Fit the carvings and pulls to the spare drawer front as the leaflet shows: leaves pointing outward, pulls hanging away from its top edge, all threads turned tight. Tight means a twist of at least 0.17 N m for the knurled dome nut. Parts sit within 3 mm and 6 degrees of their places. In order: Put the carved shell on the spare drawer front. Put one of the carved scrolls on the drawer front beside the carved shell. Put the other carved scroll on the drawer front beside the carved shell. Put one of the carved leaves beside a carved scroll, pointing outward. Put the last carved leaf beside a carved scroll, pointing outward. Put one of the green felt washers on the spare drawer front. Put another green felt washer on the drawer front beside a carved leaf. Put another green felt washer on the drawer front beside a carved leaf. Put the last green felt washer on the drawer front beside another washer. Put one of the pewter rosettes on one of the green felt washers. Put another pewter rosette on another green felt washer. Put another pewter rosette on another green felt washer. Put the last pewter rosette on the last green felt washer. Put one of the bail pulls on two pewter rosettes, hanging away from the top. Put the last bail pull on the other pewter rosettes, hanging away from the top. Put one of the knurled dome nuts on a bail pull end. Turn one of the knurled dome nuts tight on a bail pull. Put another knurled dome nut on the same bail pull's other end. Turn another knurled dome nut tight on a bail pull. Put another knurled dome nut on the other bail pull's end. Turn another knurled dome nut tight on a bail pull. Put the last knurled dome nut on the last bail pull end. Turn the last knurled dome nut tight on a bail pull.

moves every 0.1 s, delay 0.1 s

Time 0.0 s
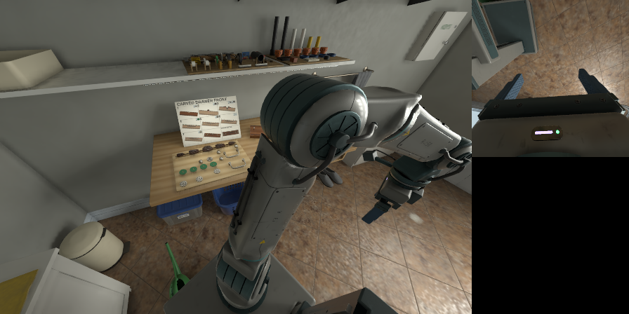C542 R604609312500600499575501566110e522523295

hold
R500497500
R500491500e500491500
R500483500e500482500
R500477500e500477500
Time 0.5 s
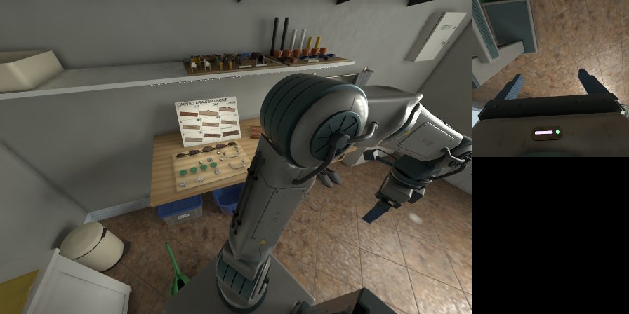C542 R605608312500600499575500566110e522523295

R500473500e499478499
R500475500e499479499
R500479500e500480500
R500481500e500480500
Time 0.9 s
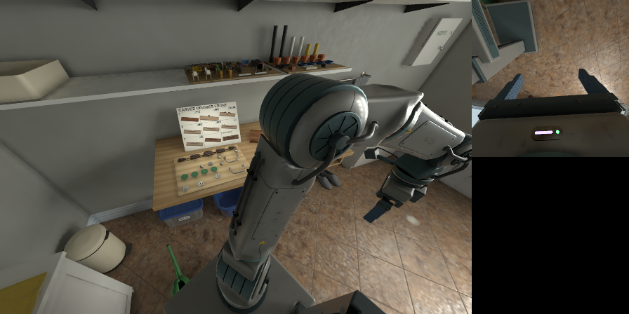C542 R604607312500600499575501566110e522523295

R500482500e500480501
R500487500e501481502
hold
hold
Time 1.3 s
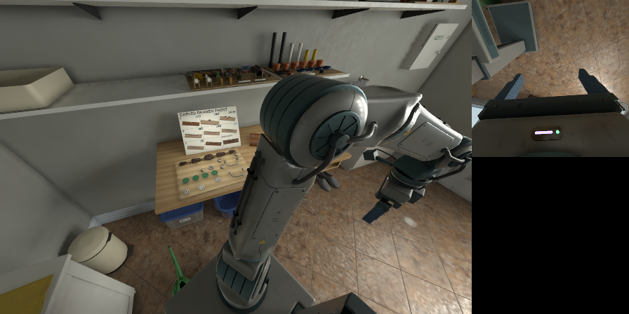C542 R605609312500600499575500566110e522523295

hold
hold
hold
R499500501
R497503503499500501500
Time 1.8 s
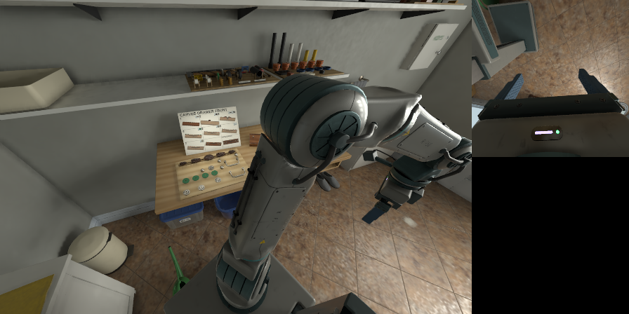C542 R604609312500600499575500566110e522523295

R492508509498499503500
R484515516495497505500
R476522523493496506500
R468528527490495508500
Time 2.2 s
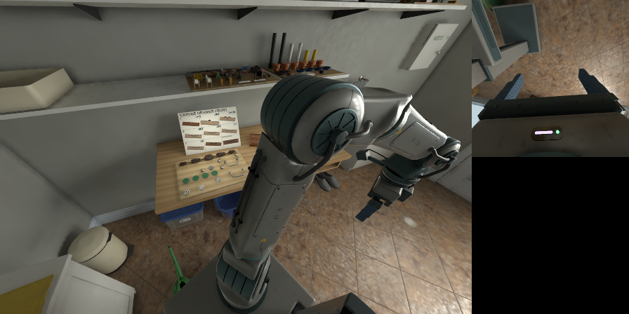C542 R601612316496600496574506568110e523524298

R459534529487494510500e504507523
R449538530485493510500e503508526
R440540526482492510500e500510532
R432541520478490509500e498513538
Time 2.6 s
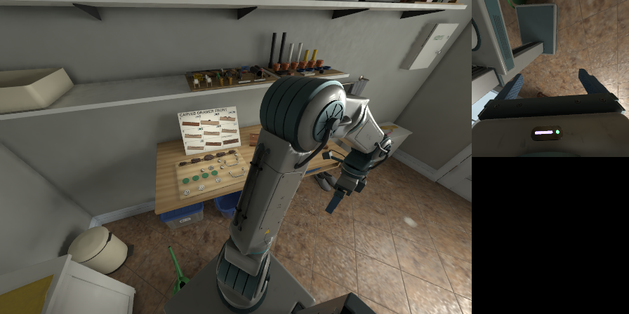C542 R581629329483595474564531571110e524528311

R426542512474488508500e495517541
R422539501472485506500e490520543
R421534491471483503500e484522544
R425527482470480499500e479524543
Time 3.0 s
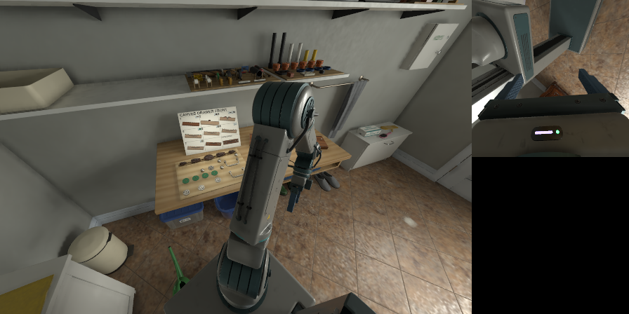C542 R553644333482578441548560564110e521534325

R431520477471477495500e475526541
R439514477475475492500e470527537
R446509482480472490500e466527533
R450505488485471489500e464526528
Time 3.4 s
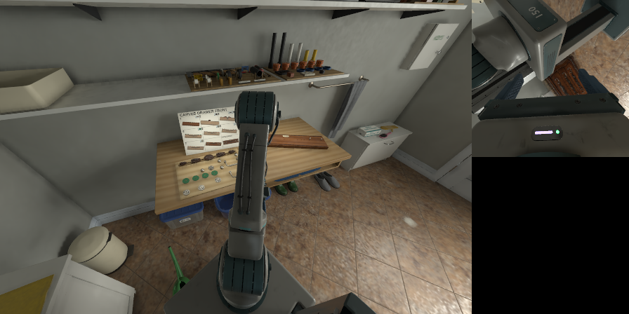C542 R521654324517543411533582546110e507547346

R451504495491470489500e463525522
R450505499498469490500e462524517
R447506501504469491500e461523513
R444509502510470494500e460523510
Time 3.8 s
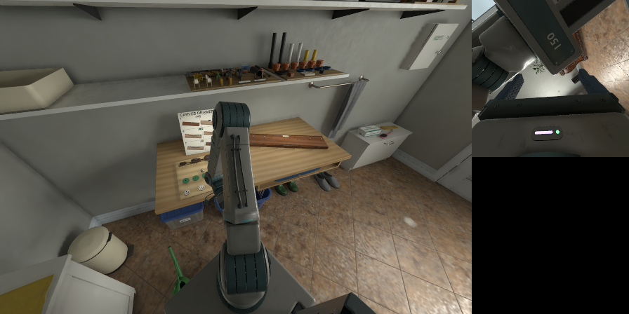C542 R499656323561529426524582552110e490558354

R439513502516472498500e460523507
R433517500522475504500e461523504
R426520495526479510500e462524501
R421521489527483516500e462525499
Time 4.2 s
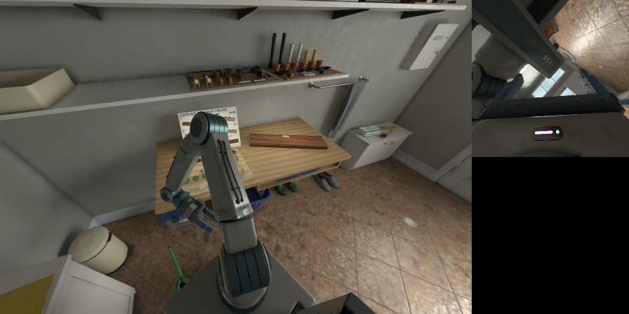C542 R472662324584543466498564577110e473568356

R420519480524487521500e463526497
R423515471520490524500e465527496
R429512462514491525500e467529495
R436508456509491526500e469530494
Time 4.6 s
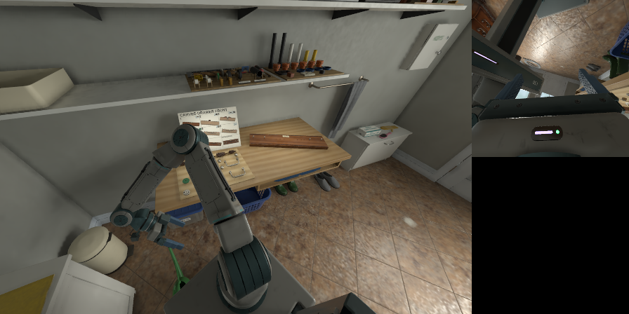C542 R438669314569572501468530590110e457580354

R444504451504492526500e472530493
R452500449500492524500e475529493
R460496450497493522500e477529492
R465493453496494521500e481527493
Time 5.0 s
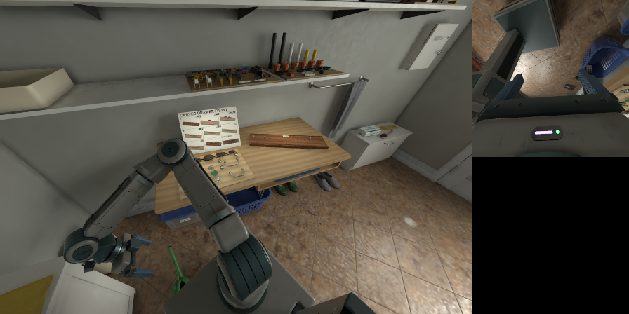C542 R417670296542590511451512586110e448589351

R471491457495496519500e484524493
R476491461494497517500e486523493
R481490467494498514500e489519494
R485490473495499511500e490515493
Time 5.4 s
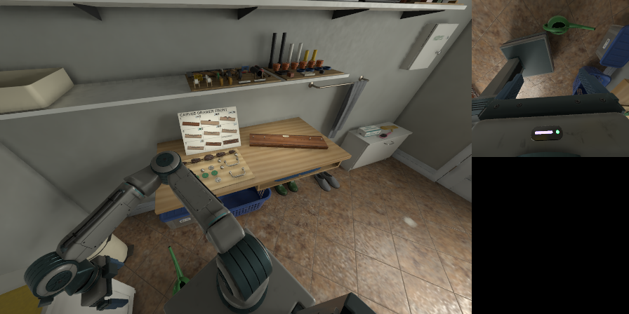C542 R403666275512599506443502582110e439602347

R489492479496500509500e493511495
R492494486496500506500e496508497
R496496492e498505499
R498499497499500501500e499504500
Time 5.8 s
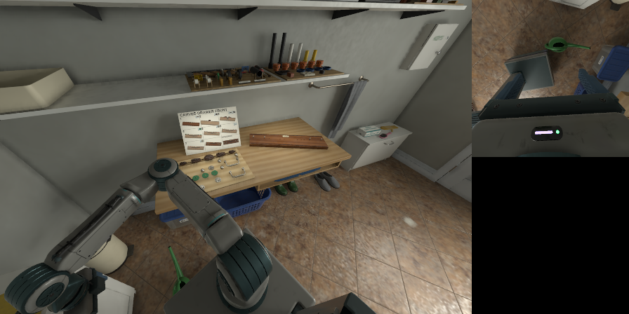C542 R398662267501600500443500582110e436606345

R500500499500500501500e500501500
hold
hold
hold
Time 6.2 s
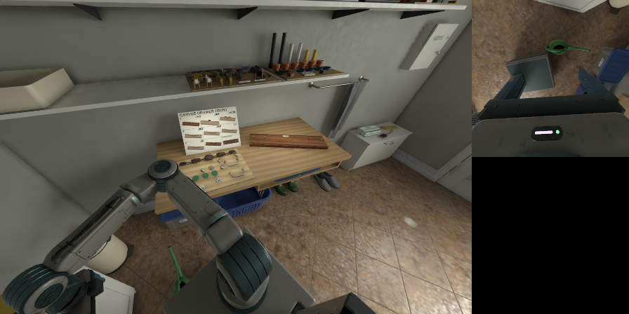C542 R398662266500600500443500582110e436606345

B500500496
B501500490
B501500481
B502500474
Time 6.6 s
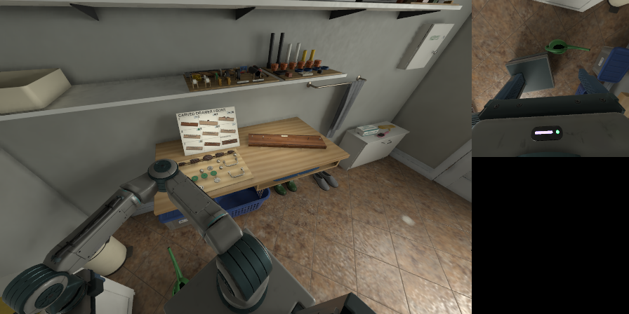C542 R398662266500600500443500582110e436606345

R500500501 B502500466
B502500460
R500500501 B502500453
B503500448
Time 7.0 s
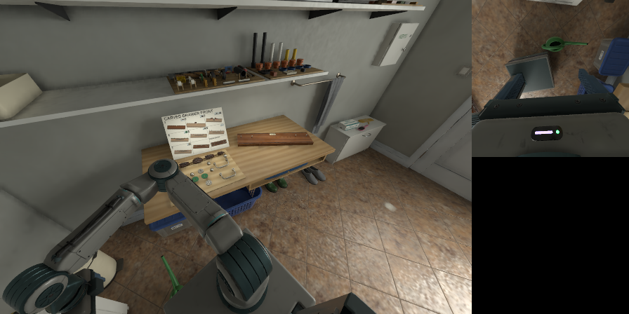C542 R398662267500600500443500582110e436606345

R500500501 B504500442
B504500437
B504500432
B505500427
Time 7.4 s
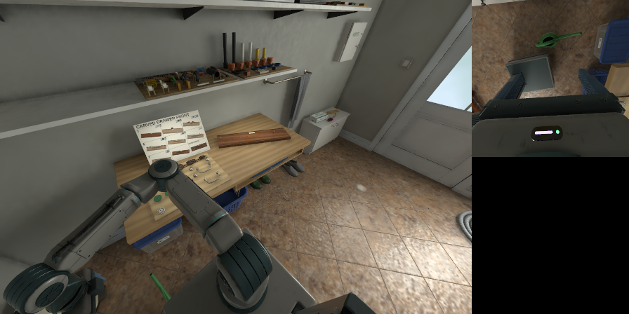C542 R398662267500600500443500582110e435606343

B505500423
R500500501 B505500419
B505500417
B505500415
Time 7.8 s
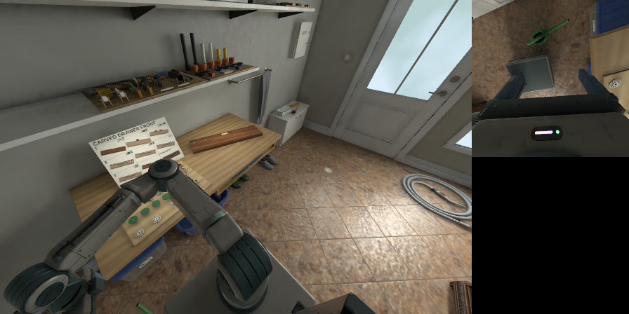C542 R398662267500600500443500582110e436606345

B505500414
B505500413
B506500413
B506500413
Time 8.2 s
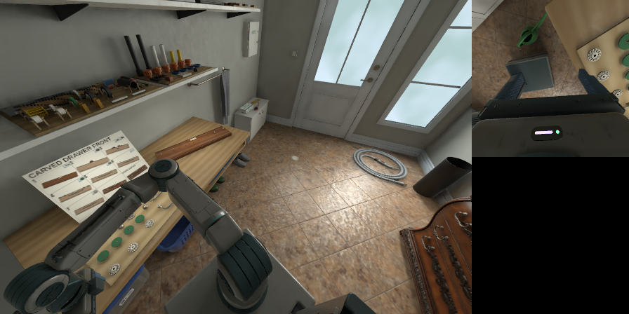C542 R398662267500600500443500582110e436606345

B505500415
B505500417
B505500420
B505500423
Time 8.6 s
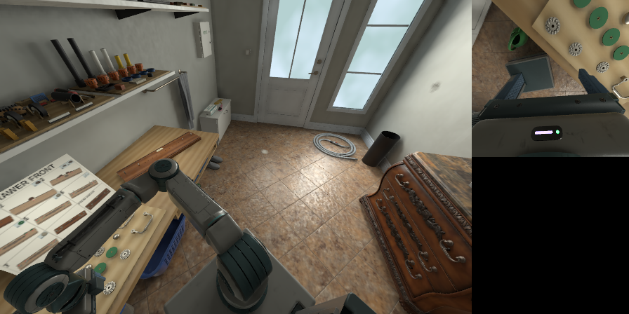C542 R398662267500600500443500582110e437606345

B505500427
B504500432
B504500437
B504500442
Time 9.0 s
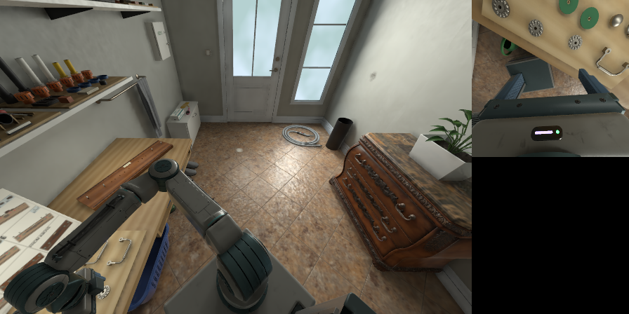C542 R398662267500600500443500582110e437606345

B504500448
B503500455
R500499499 B502500462
B502500469
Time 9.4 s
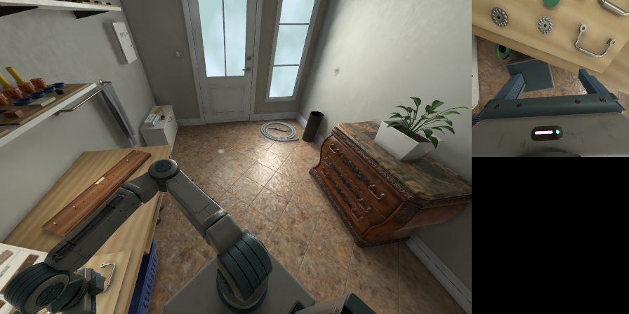C542 R398662267500600500443500582110e436606345

R500500499 B502500476
B501500484
R501500499 B500500491
B502500498
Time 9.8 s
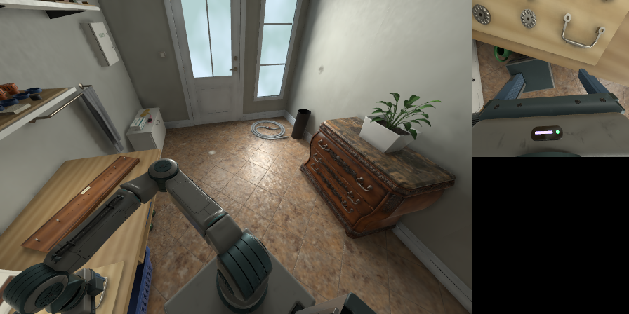C542 R398662266500600500443500582110e436606345

B509500501
B519500501
B530500499
B540500498
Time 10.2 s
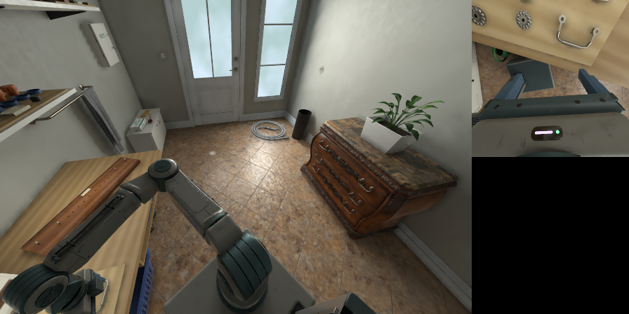C542 R398662266500600500443500582110e436605345

B548500498
B555500498
B561499498
B566499498
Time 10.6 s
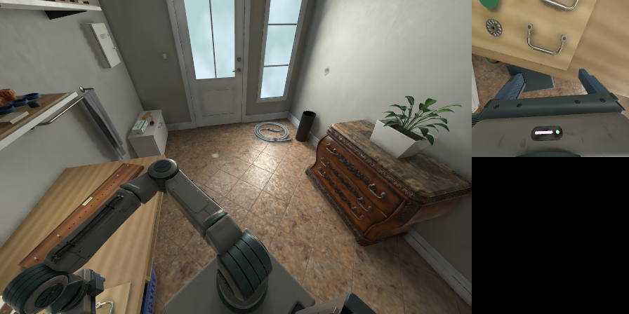C542 R398662266500600500443500582110e436605345

B568500500
B569500502
B568500501
B565500499
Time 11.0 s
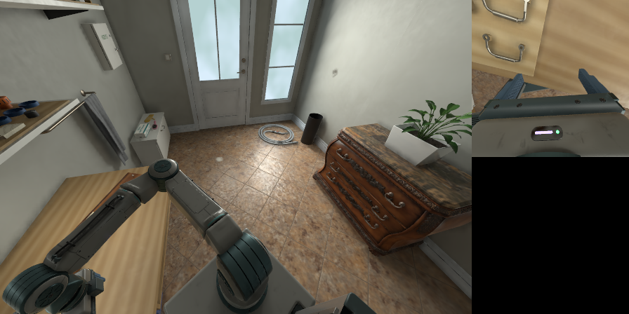C542 R398662266500600500443500582110e436605345

B561500499
B555500499
B548500500
B540500500
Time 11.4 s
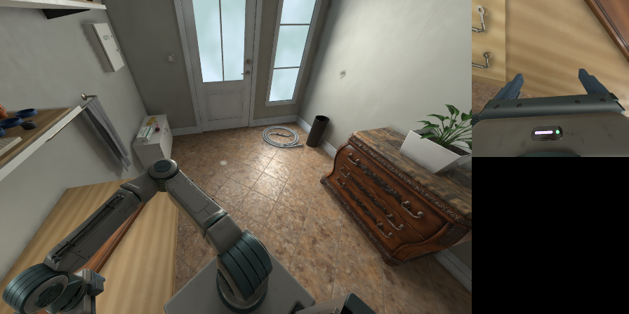C542 R398662266500600500443500582110e438605343

B530500500
B520500500
B509500500
B502500504
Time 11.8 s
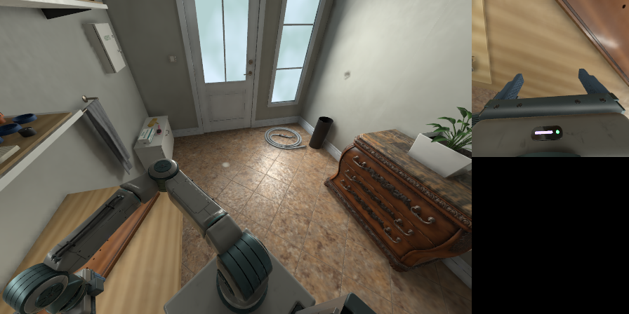C542 R398662266500600500443500582110e437605345

B500500511
B501500521
R499500500 B502500530
R500500499 B503500538
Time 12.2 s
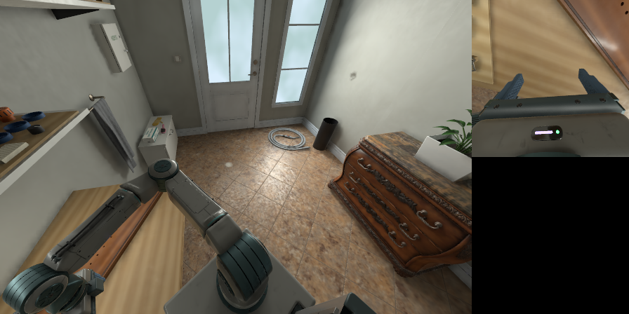C542 R398662266500600500443500582110e436605345

B503500546
B504500553
B504500559
B505500564
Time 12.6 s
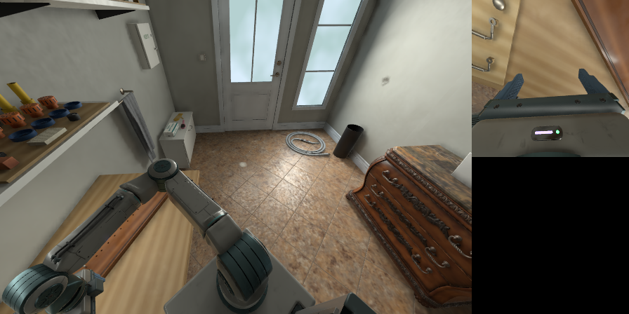C542 R398662266500600500443500582110e436605345

R500500499 B505500570
B505500575
B505500579
B506500582
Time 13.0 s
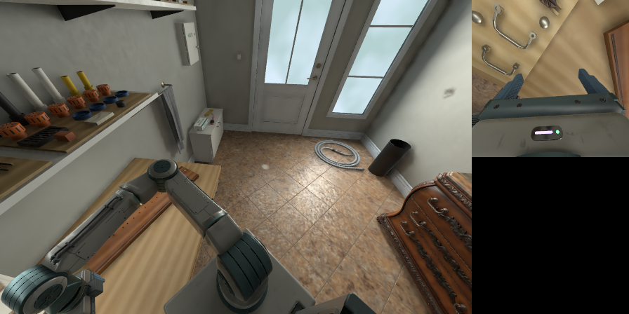C542 R398662266500600500443500582110e436605345

R500500500500499500500 B506500584
B506500585
B506500585
B506500585
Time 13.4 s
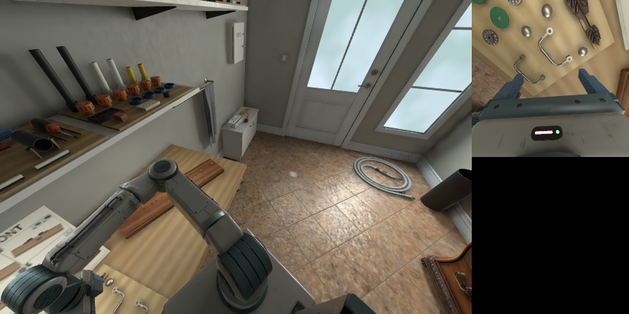C542 R398662266500600500442500581110e436605345

B506500583
B506500580
B506500576
B505500571
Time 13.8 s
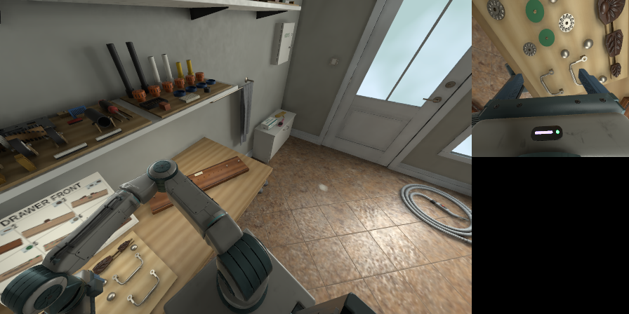C542 R398662266500600500442500581110e438605347

B505500566
B505500559
R500499501 B504500552
B503500545
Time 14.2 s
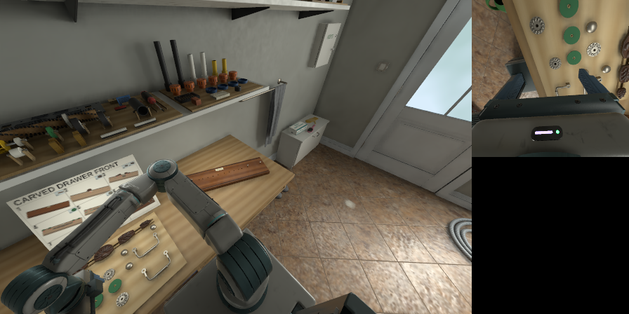C542 R398662266500600500442500581110e436605344

B503500537
B502500528
R500500501500501500500 B502500519
R501500501 B501500510
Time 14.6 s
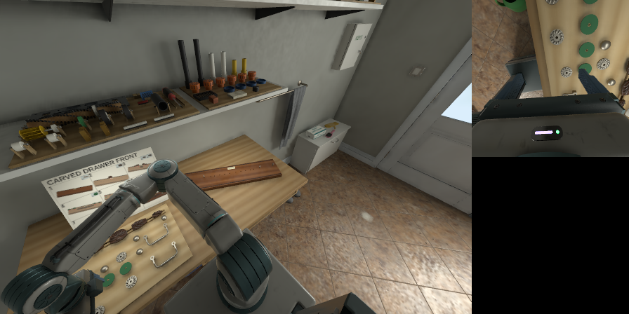C542 R398662266500600500442500582110e437605345

hold
R500500501
hold
hold
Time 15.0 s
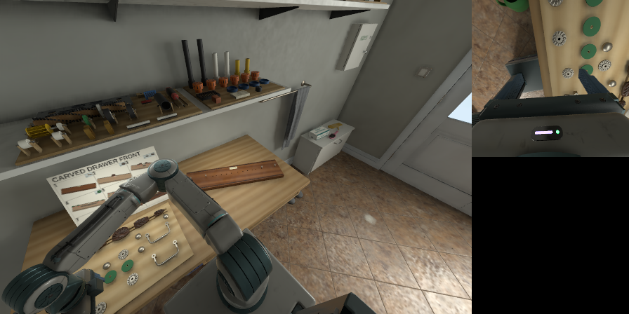C542 R398662266500600500443500582110e436605345

hold
hold
R497500506500500500460
R493500514500500500460
R489500522500500500462
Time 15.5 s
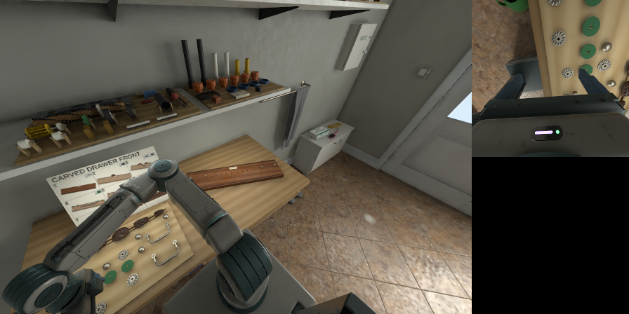C542 R397662268500600500443500582089e438605346

R485500528e511504511
R481500535e514506514
R478500542500499500500e516505515
R475499548e516503514
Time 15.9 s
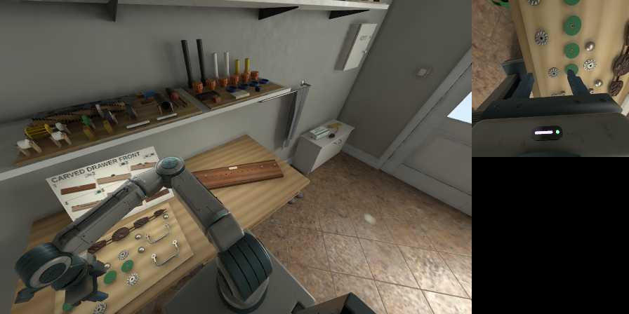C542 R390662281500600500443500582066e443607352

R473500551e515501512
R472500551500499500500e511503509
R472500551e509502507
R474500548500499501500e505500504
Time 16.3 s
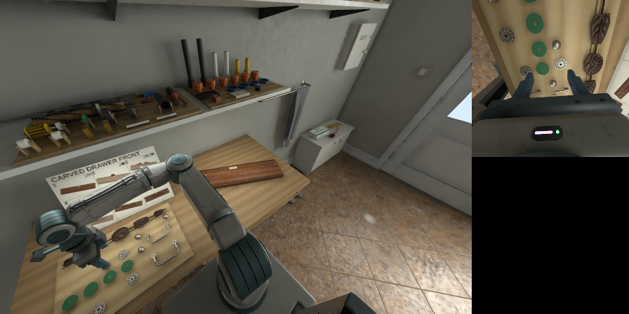C542 R379662303501600500441501581066e448608356

R476501544e504502503
R480503537e499504500
R484508530e500504500
R489514520e500506500
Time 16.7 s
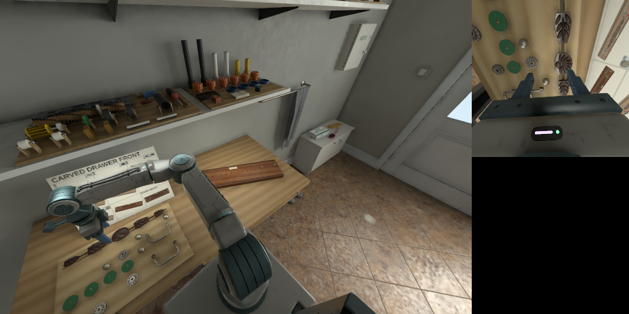C542 R369663321500600499441501580066e449609356

R494518512e499509500
R497517506e501510501
R499513502e499507500
R500507500e500503500
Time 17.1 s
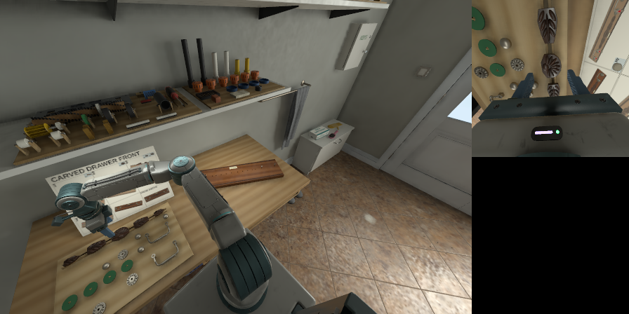C542 R367669325500600500441500580066e449612356

Re500500500
hold
hold
R501507501
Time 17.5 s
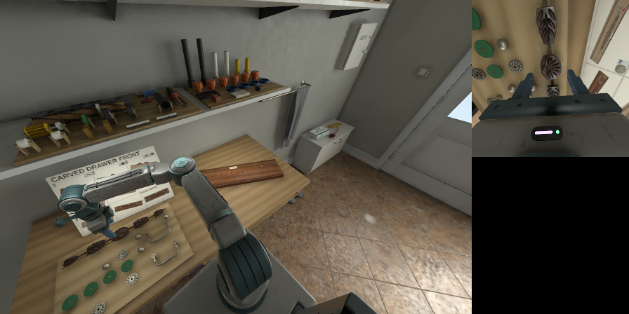C542 R367670325500600500441500581066e449612356

R502515503
R503521504500499500500e502513503
R502522503e503514502
R501520501e502513501
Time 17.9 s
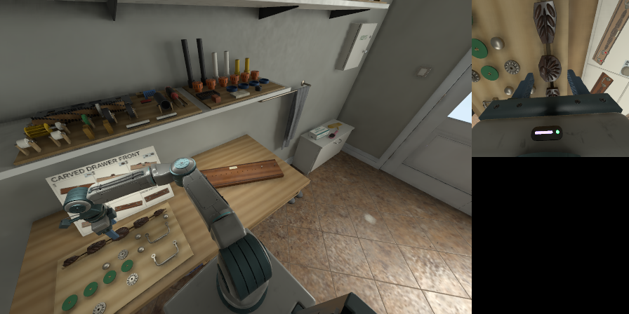C542 R368677326500600500440500580066e450617357

R501517500
R501513500
R500509500
hold
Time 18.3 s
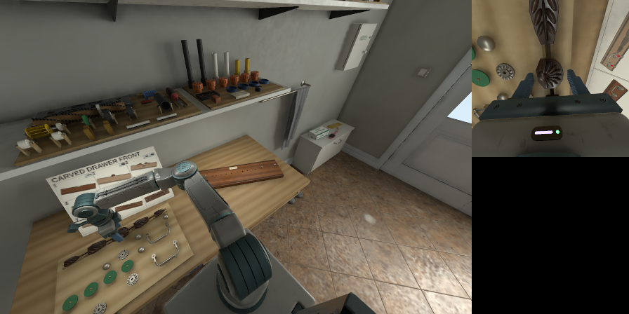C542 R368684327500600500440500580066e450620357

R500501500500500500473
hold
hold
hold
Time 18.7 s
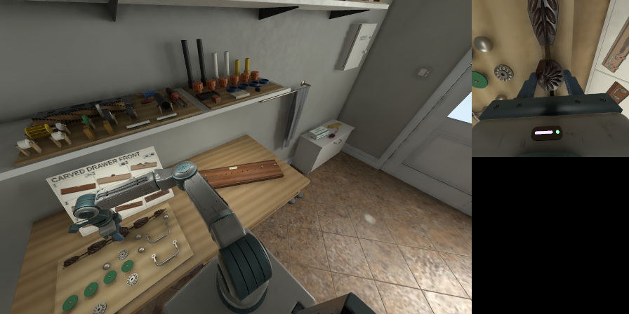C542 R368685327500600500440500580053e450620357

R500498500
R500491500
R501482500
R505473504e505487504
R512470509e512486508
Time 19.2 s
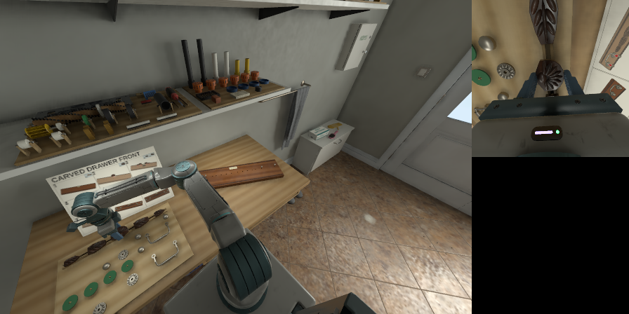C542 R368681327500600500440500580053e450618357

R527477520500502500500e527488517
R540487530500504500500e542494524
R549495536499506500500e552498526
R552499538499506499500e554500523
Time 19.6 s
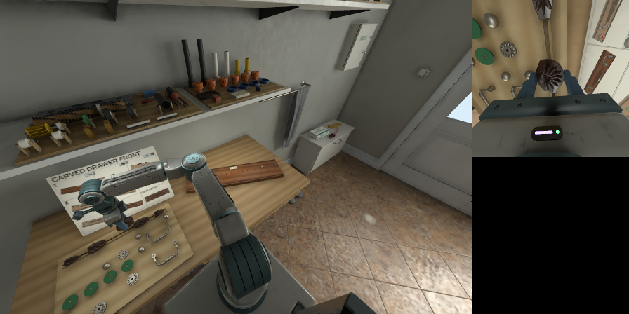C542 R381671336499600500443499582053e467613367

R553500539500505499500e558501520
R552500539500505499500e559501516
R552500539500506500500e557499511
R552500538500506499500e557498507
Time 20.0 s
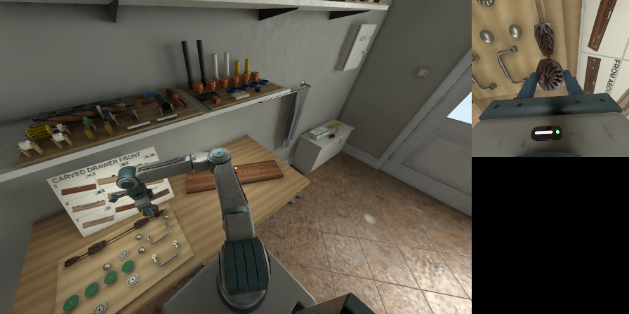C542 R404673353500600500450500587053e492614374

R552500538500505499500e557500504
R552499539500506500500e557501500
R552500539500506500500e555500496
R553501539500506499500e554500493
